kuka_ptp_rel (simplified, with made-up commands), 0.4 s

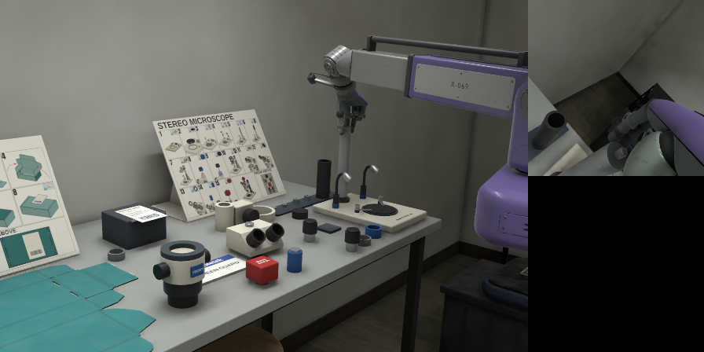R joints 28 92 193 -32 -75 64, 658 -428 245, -1 1 -100, 2 -100 -1, 41, tips 15 19 122, 24 76 123, 7 74 123, -9 30 72, -18 31 63. Torso joints 700. Base. Camera -48 1162 530, 51 -82 -24, -85 -53 3

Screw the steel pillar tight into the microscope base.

PTP_REL {A1 8.18, A2 0.16, A3 -23.8, A4 35.01, A5 14.29, A6 -65.40}
GRIP(38.0)
SET_ring({ring_x 0.3, ring_y 1.5, ring_z 6.0})
SET_little({little_x -0.4, little_y 0.7, little_z 0.9})
